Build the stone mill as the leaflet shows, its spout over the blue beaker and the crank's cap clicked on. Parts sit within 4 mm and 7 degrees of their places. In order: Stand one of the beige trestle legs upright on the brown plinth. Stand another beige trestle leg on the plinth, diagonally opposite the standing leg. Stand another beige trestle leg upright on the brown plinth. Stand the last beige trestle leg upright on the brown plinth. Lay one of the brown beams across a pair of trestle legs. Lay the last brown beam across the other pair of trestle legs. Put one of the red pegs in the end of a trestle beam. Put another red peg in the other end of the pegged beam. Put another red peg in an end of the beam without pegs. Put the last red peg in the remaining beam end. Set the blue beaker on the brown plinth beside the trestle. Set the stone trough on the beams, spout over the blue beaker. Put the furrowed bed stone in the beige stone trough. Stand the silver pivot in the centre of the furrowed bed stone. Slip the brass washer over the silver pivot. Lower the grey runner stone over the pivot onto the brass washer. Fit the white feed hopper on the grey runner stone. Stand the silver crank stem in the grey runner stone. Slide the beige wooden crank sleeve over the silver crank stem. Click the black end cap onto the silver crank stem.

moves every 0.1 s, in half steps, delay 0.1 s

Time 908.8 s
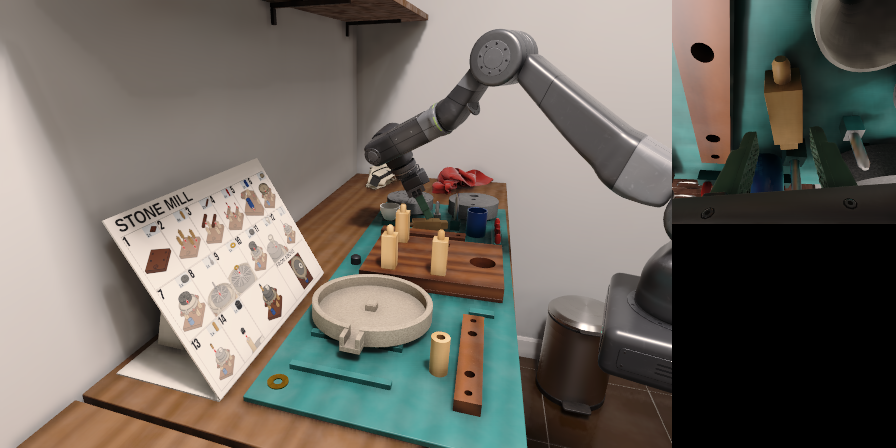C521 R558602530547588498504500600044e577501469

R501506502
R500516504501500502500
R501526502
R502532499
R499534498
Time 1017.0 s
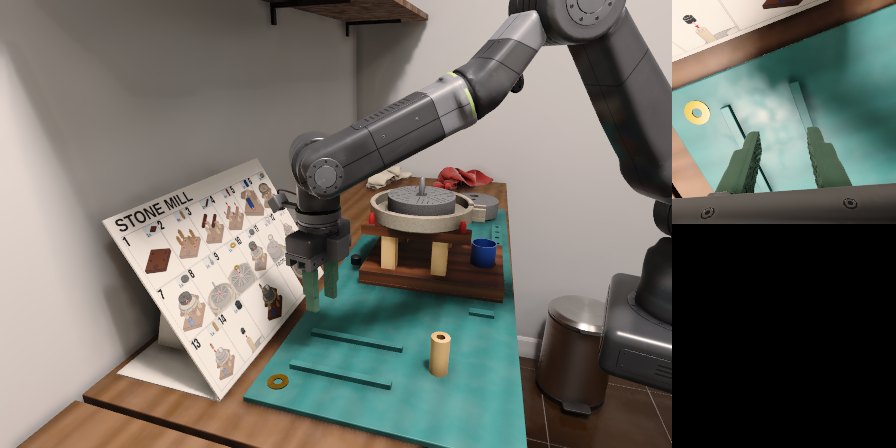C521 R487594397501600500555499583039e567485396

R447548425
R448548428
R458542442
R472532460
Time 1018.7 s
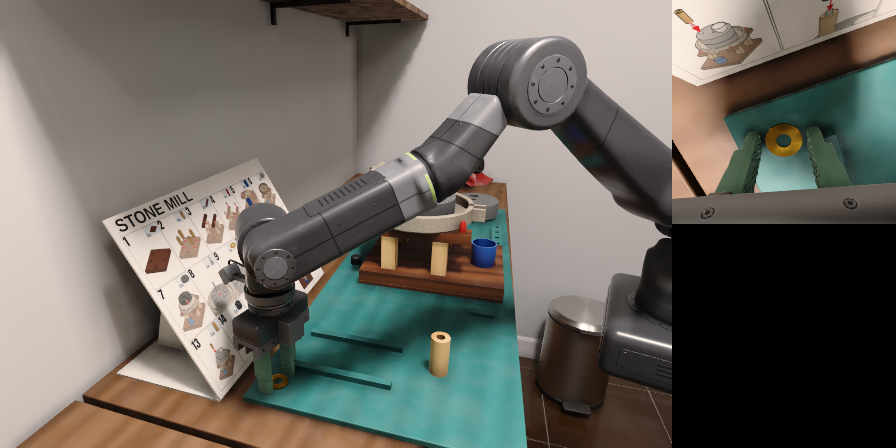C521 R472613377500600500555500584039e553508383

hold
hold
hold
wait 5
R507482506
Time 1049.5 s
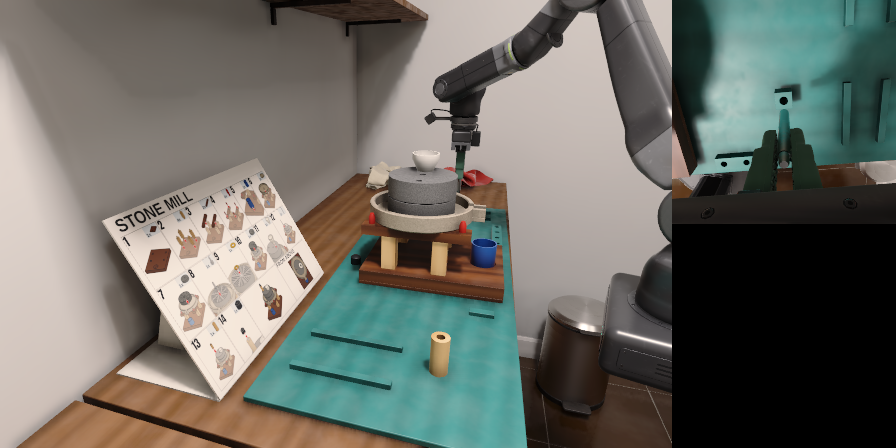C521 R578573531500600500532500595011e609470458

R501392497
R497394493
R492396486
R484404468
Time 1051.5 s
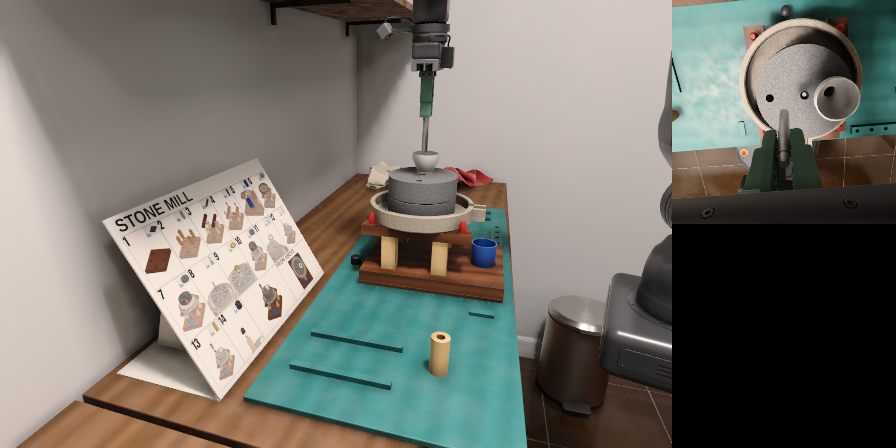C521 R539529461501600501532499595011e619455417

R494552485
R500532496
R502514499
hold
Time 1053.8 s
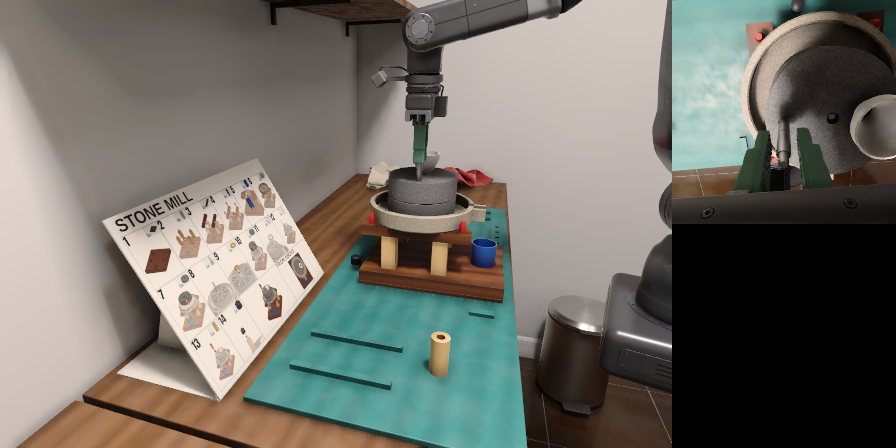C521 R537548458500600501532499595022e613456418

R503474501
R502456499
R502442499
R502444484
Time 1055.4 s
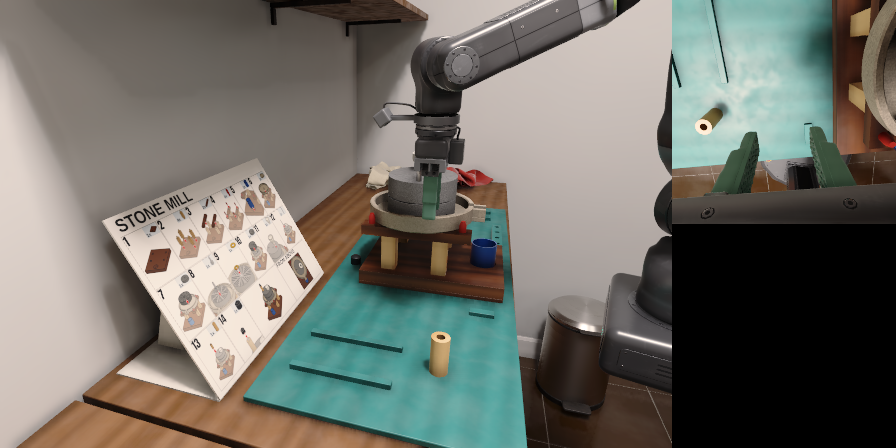C521 R535564416500600501532499595044e613456405

R498566423
R498566423
R498564423
R500564426
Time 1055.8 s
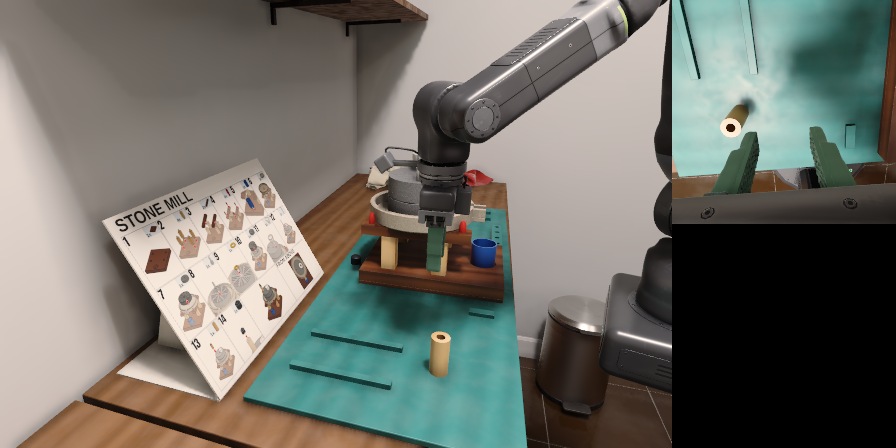C521 R534578399500600501531499595044e604460399

R499562431
R498552444
R500538463
R501522482
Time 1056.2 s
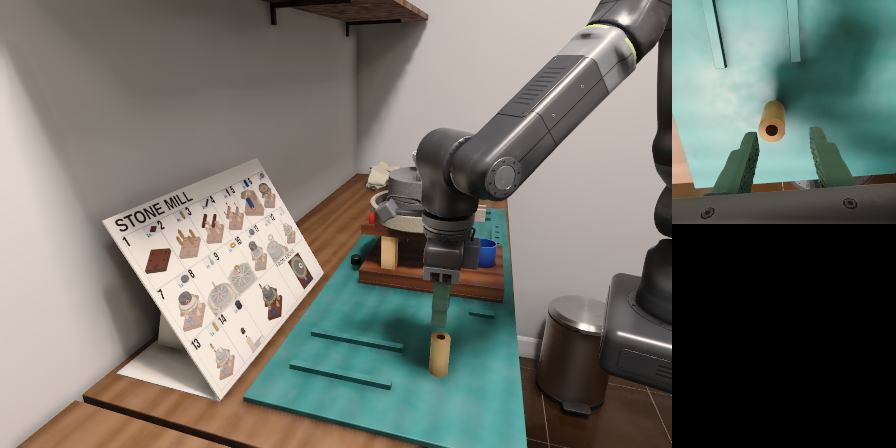C521 R533592384500600501531499595044e596465390

R501508493
hold
hold
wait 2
R502498504
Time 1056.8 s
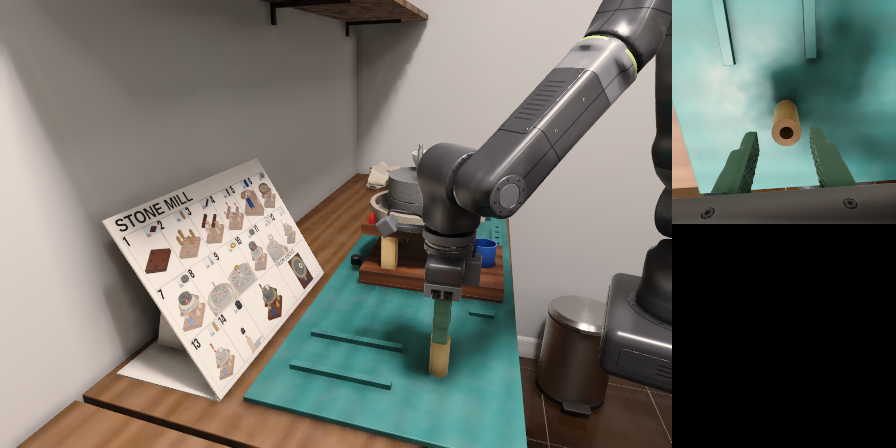C521 R533595382500600500531500595044e594466388

hold
hold
hold
R503508503
R503518503
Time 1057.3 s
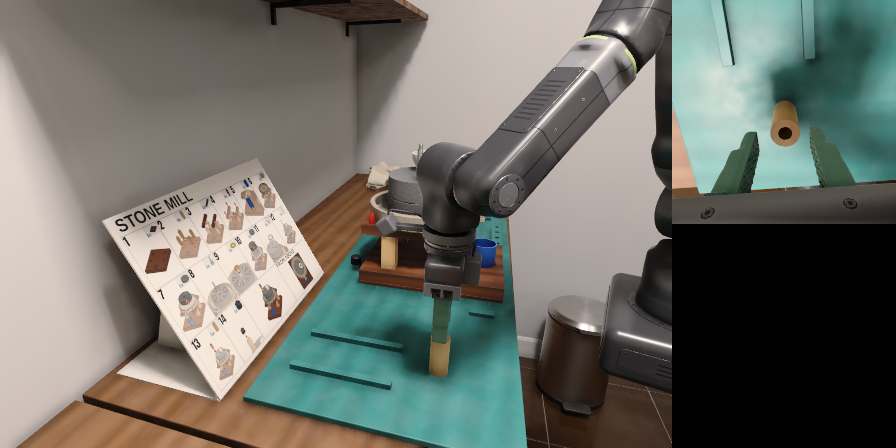C521 R533595382500600500531500595044e593466388

R502528504498500501500
R503534501
R503536501
R503532501
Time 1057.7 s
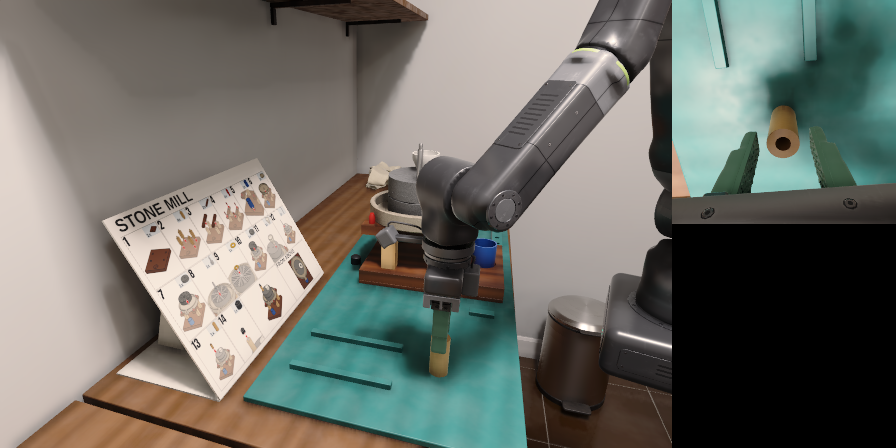C521 R533600382500600500531500595044e590469387

R501518502
hold
hold
R502498499500500500460
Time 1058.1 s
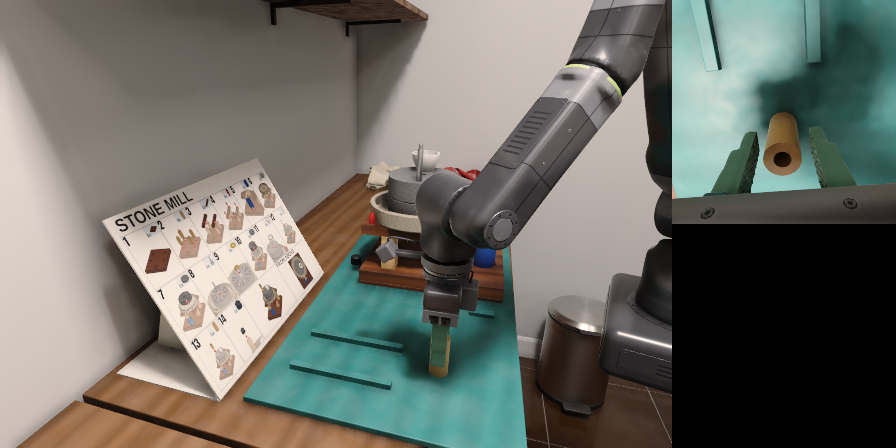C521 R533605382500600500531500595044e587471386

R502500499500500500460
R503500501500500500460
R501498502500500500468
hold
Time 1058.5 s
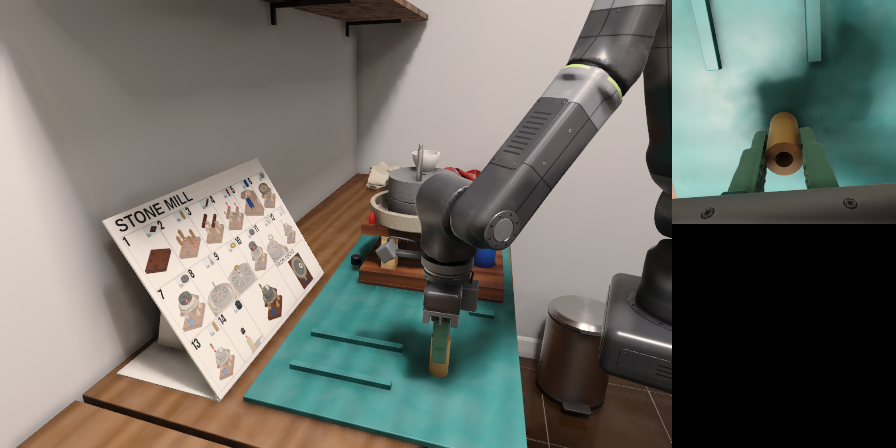C521 R533605382500600500531500595026e587471386

hold
R503496501
R503480507
R502460516
R504442535
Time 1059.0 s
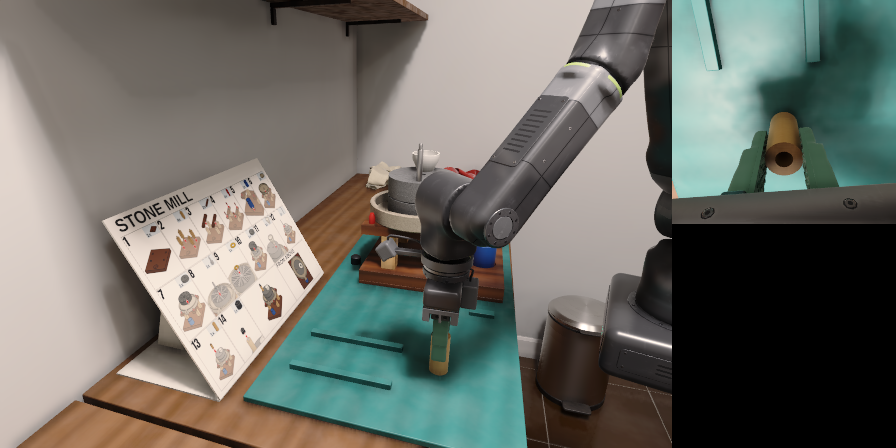C521 R533604383500600500531500595026e588470387

R505428554
R504422568
R504422572
R505424574
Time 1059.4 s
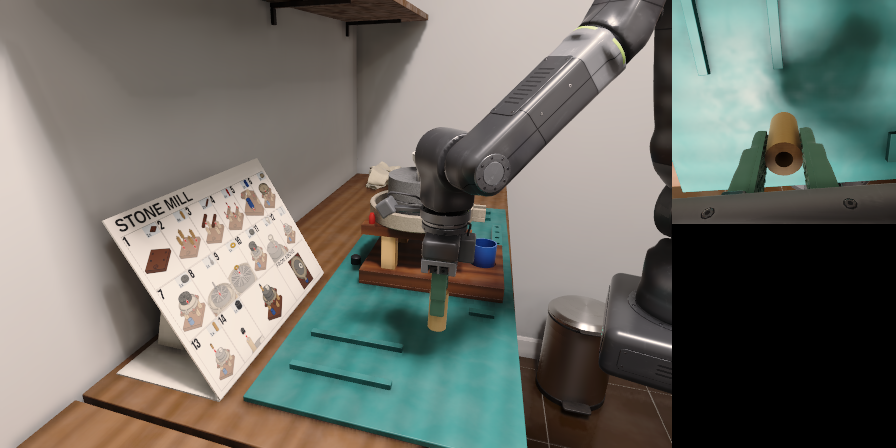C521 R534589393500600499531501595026e598463395

R506422576
R506422576
R505422574
R505422574502502499500
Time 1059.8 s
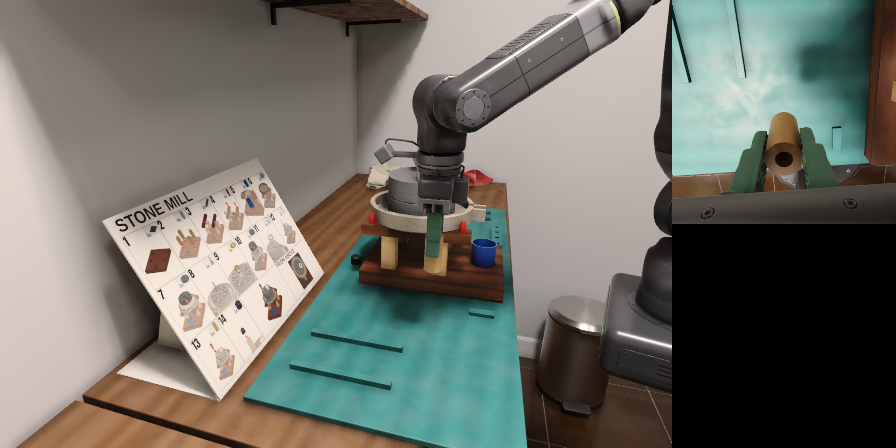C521 R535572409500600499531501595026e608458403

R505422574
R505424574
R503424575
R504422576
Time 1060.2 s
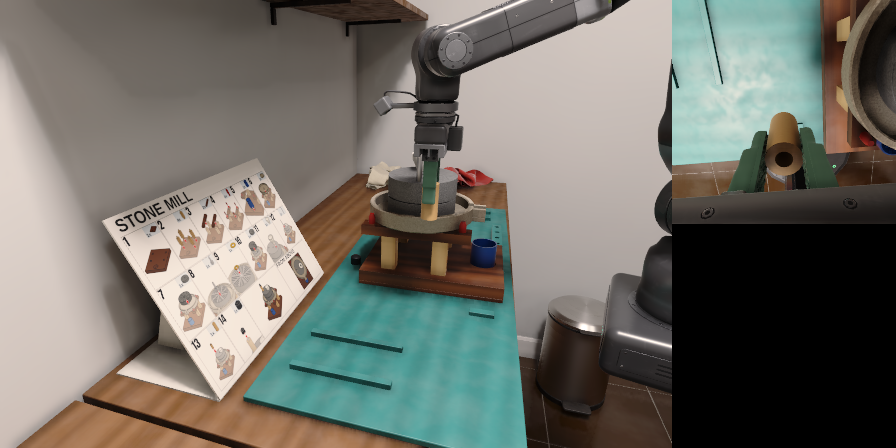C521 R535556425500600500532500595026e616455408

R505422574
R505424574
R505426574
R505432574
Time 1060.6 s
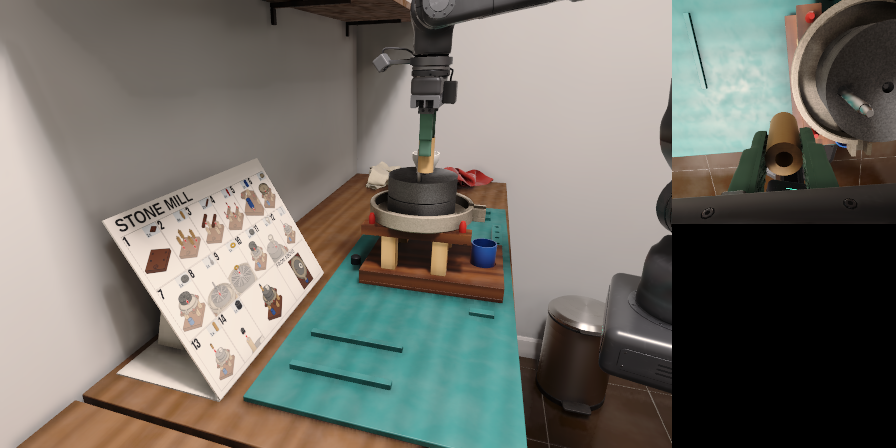C521 R536539442500600500532500595026e620454412

R506444571
R504476552
R502506532
R501512513
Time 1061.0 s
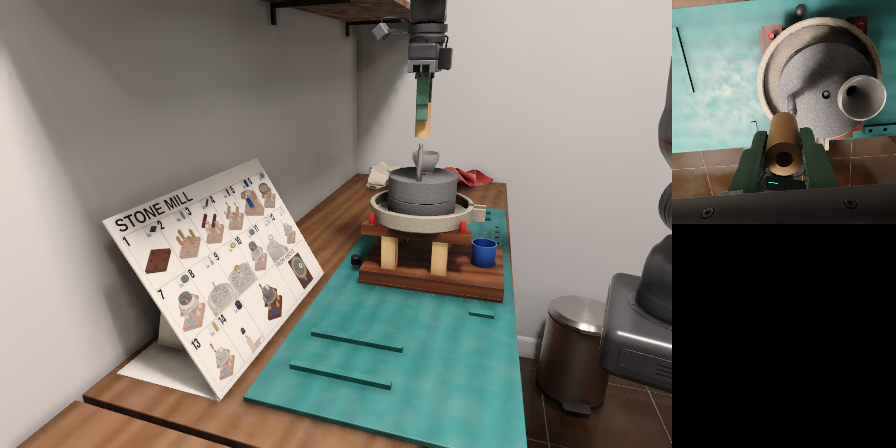C521 R537528456500600500532500595026e619455416

R502504504
hold
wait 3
R503500497
hold
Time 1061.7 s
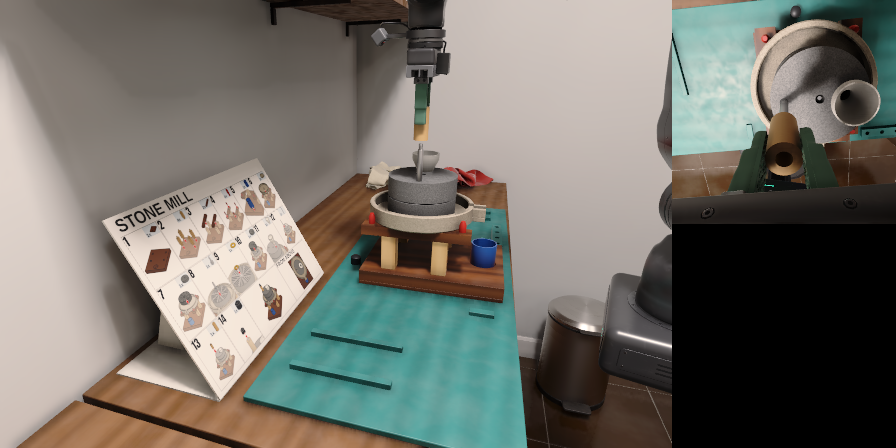C521 R536530458500600500532500595026e618455416

hold
R502498499
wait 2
R503502501
R503508501
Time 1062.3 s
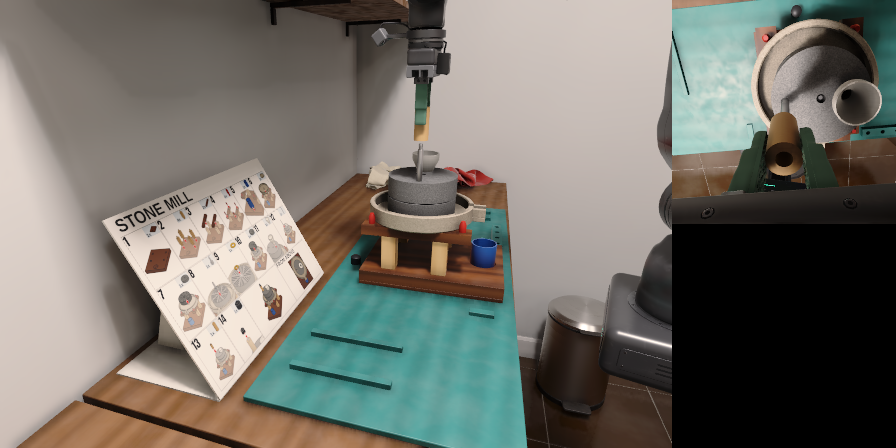C521 R537530458500600500532500595026e618455416

R503512501
R503514501
R502522499
R502530499
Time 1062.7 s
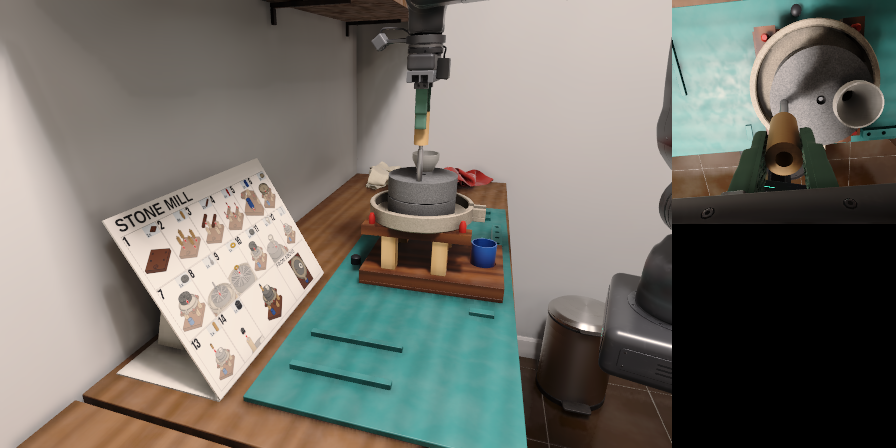C521 R537532458500600500532500595026e617455416

R502538499
R502544499
R502546499
R502544499
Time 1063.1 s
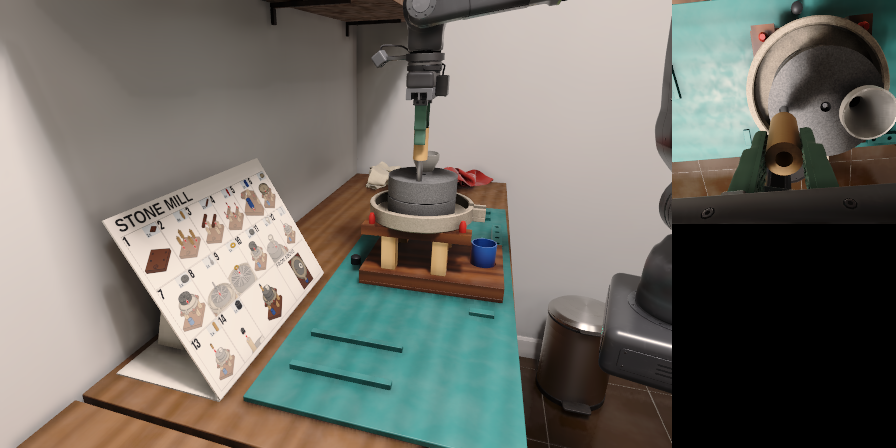C521 R537540458500600500532500595026e616456417

R502540499
R502534499
R502518499
hold
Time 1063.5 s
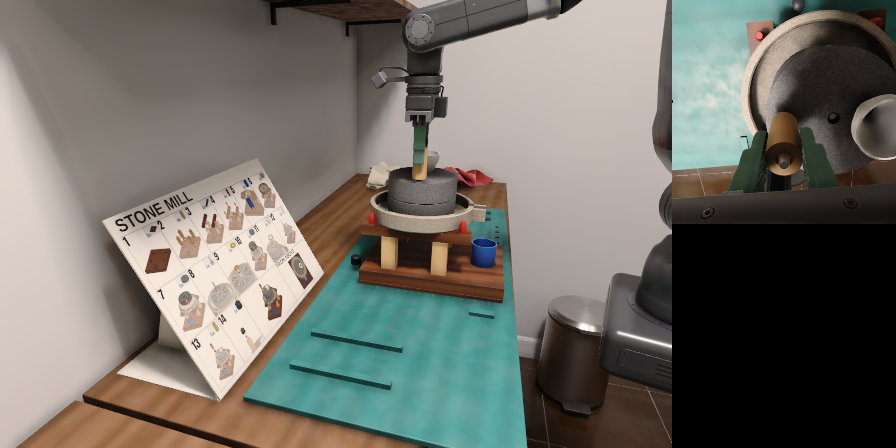C521 R537549458500600500532500595026e613457418

hold
R502502499
R502504499500500500512
hold
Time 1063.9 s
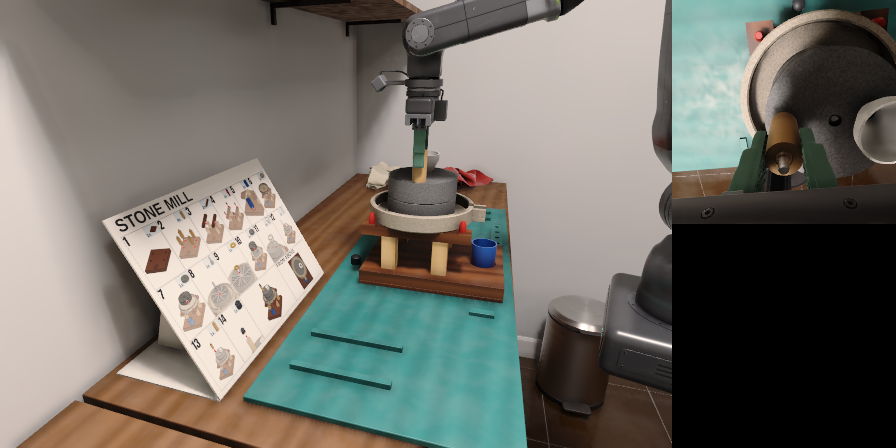C521 R537550458500600500532500595026e613457418

hold
hold
R503496501
R503478501
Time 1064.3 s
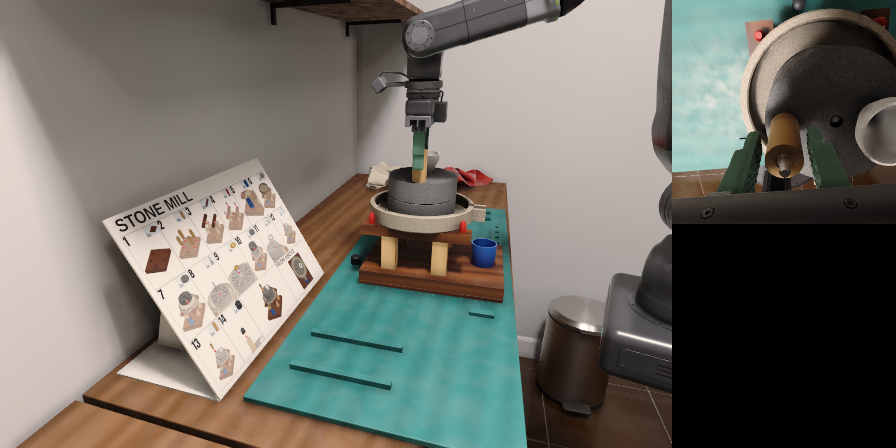C521 R537551458500600500532500595038e612457418

R502458499
R502440499
R498436501
R478462514500494496500
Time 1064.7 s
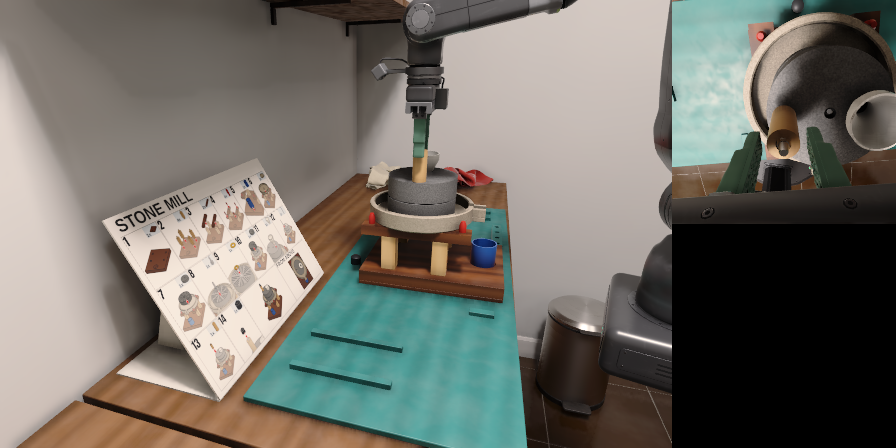C521 R537541458500600500532500595038e616456417

R455496527500488489500
R441532535500484485500
R440556538501480482500
R442566537500478480500
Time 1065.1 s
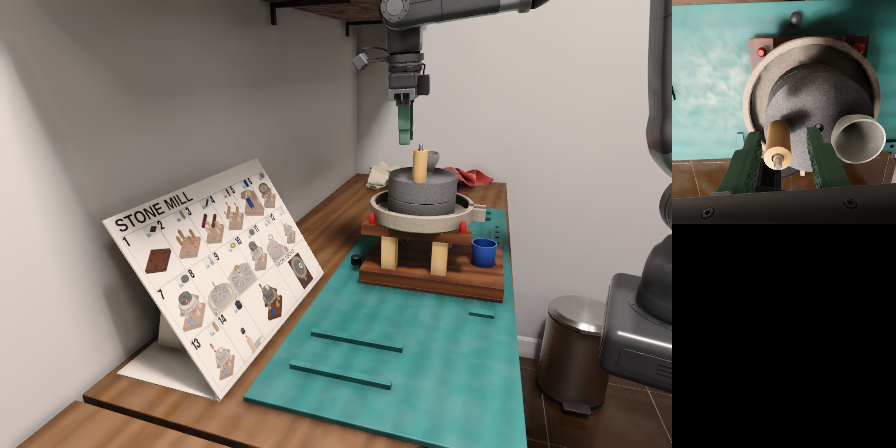C521 R527542464509600501523497597038e598463422

R442568537500476480500
R446568538500474480500
R449568534502474478500
R457572531502474478500
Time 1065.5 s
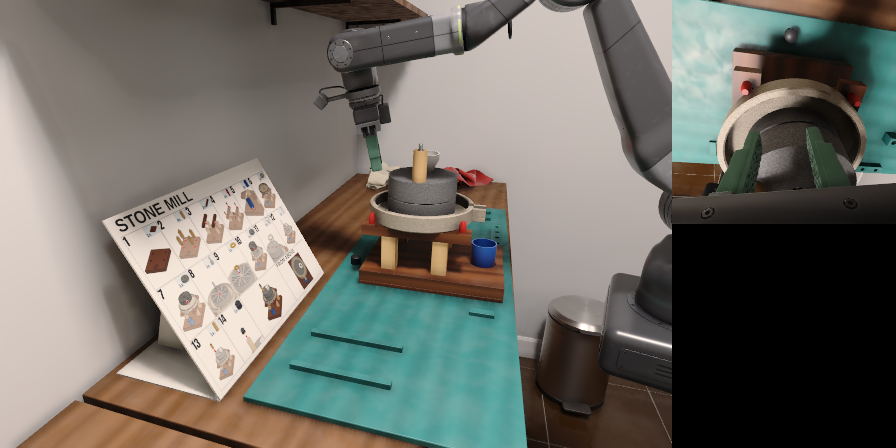C521 R515556471522598503506495600038e582474428

R463580526502474478500
R474586522502474480500
R483592516500474480500
R493594509500474480500
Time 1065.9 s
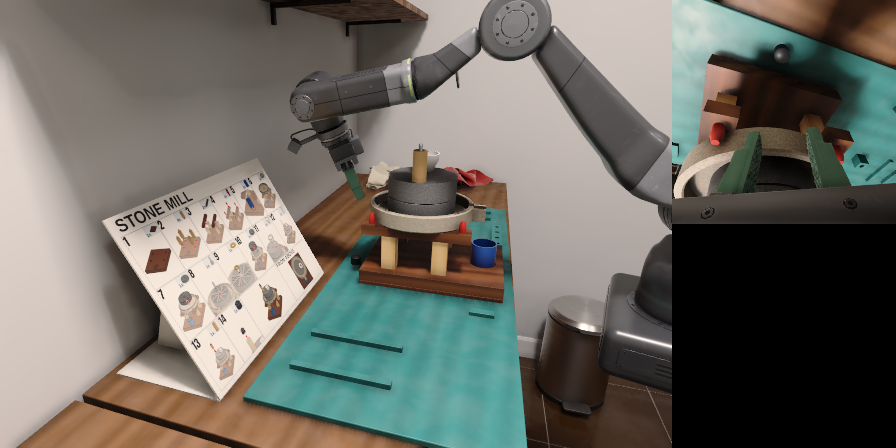C521 R507573477537592510486495599038e564491432

R502596506500476480500
R505592502502480484500
R505582502502484488500
R503562501501490491500
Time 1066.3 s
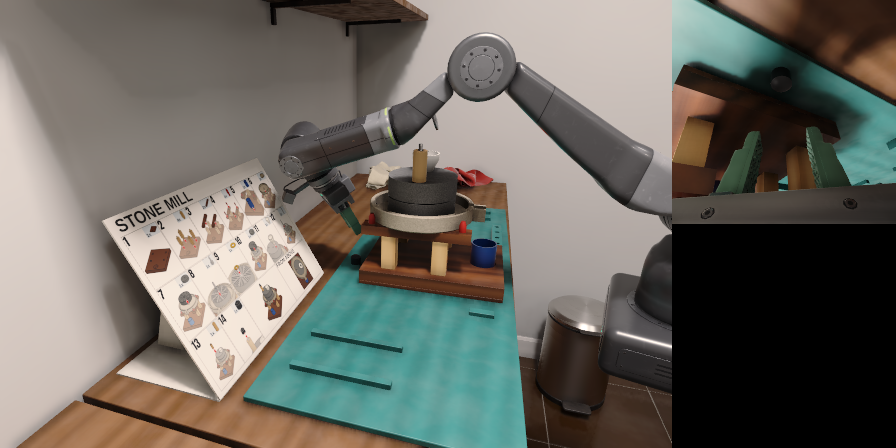C521 R506594479548586517468499595038e554506432

R503542501500494496500
R503520501
hold
hold
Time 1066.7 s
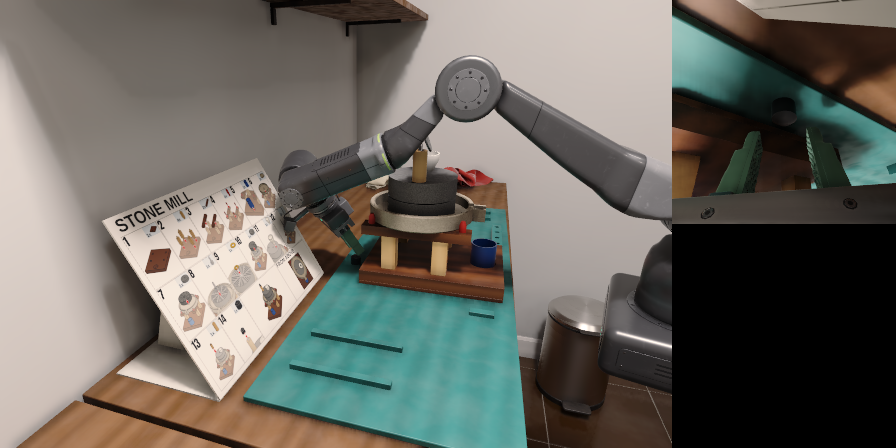C521 R506604479551584520463500593038e550512432

hold
hold
hold
R503498501
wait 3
R503506501
R503514503
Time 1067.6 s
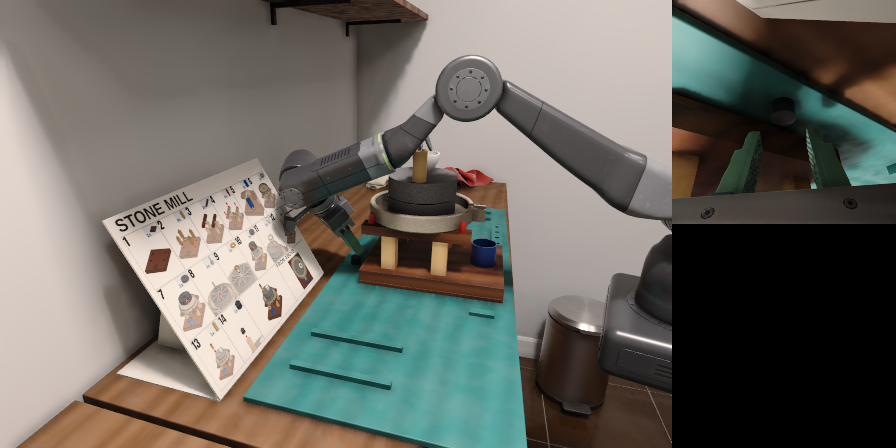C521 R506604479551584520463500593038e550512432

R503520503
R504522500
R504522500
R502518499
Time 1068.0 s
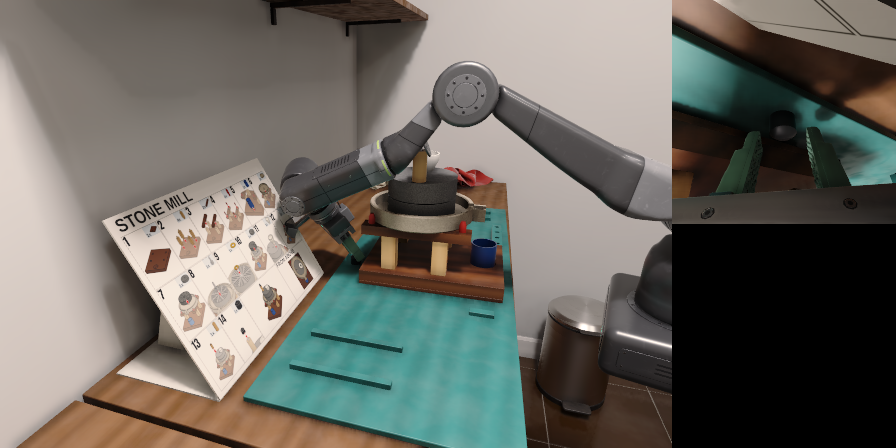C521 R507609479551584520463500593038e550514433

R500510500
hold
hold
R504498500499500498462
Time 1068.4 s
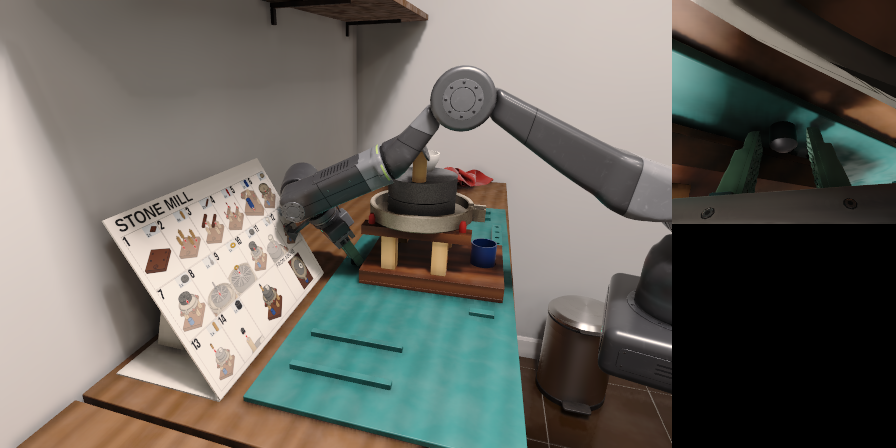C521 R506611479551584520463500593038e549516433

hold
hold
hold
hold
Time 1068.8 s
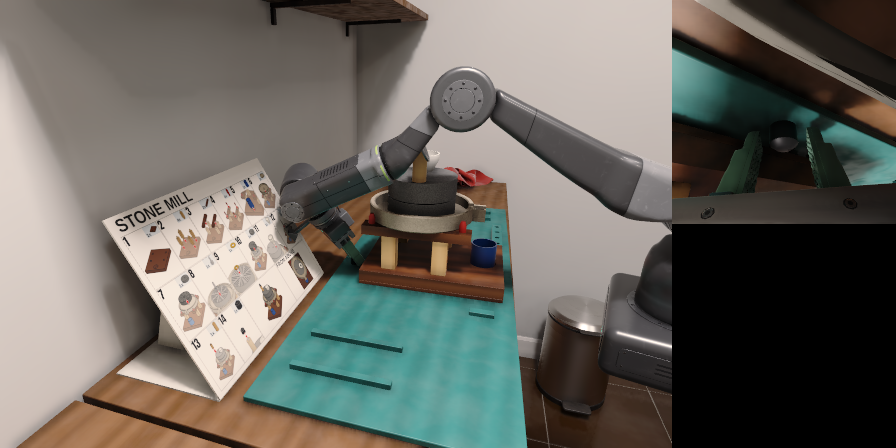C521 R507611479551583520463500593031e549516433

hold
R500496500
R498480501
R496458502501498502500
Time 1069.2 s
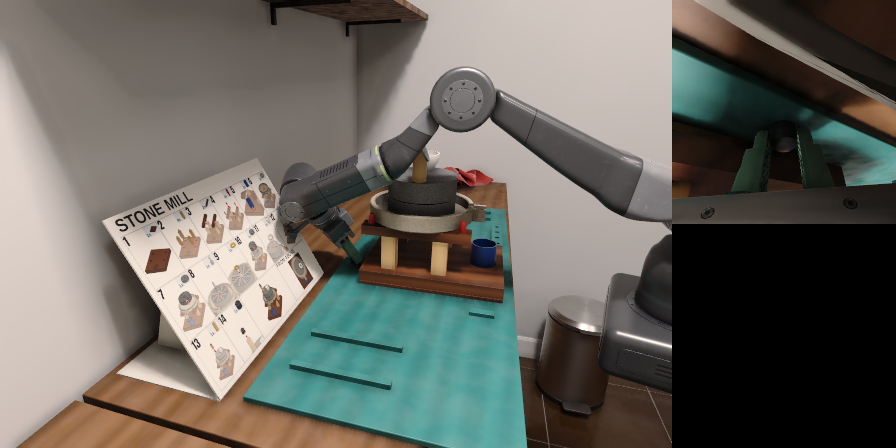C521 R506610479551583520463500593023e549516433

R493430503501494502500
R489408505500490500500
R487398505500486500500
R488396503500484500500
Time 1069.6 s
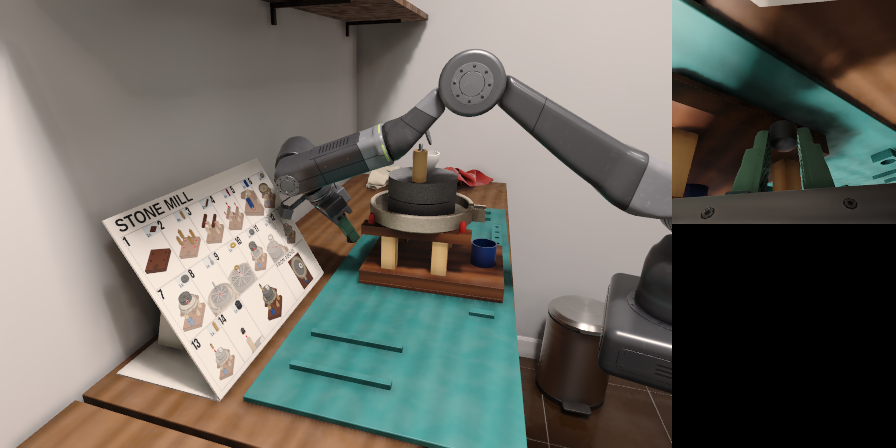C521 R503591480549584524457500590023e553508431

R496394500500482500500
R506394493499482498500
R522398484500482500500
R536404476500482500500
